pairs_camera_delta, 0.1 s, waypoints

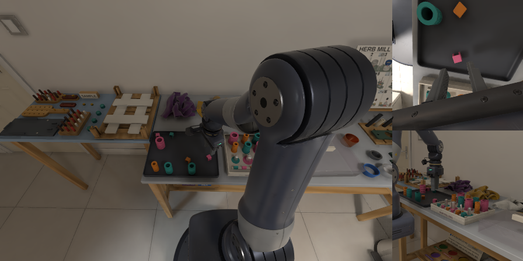R 58 77 691, 0 64 77, -46 -68 57, 35. Base. Head 0 50. Camera 1472, 0 -64 -77

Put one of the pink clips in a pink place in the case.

position x=+1 y=+17 z=+20 rotation rx=-0.2 ry=+0.0 rz=+0.6 | base forward=+0 left=+0 turn_left=+0.0 | head pan=+0.2 tilt=+0.2
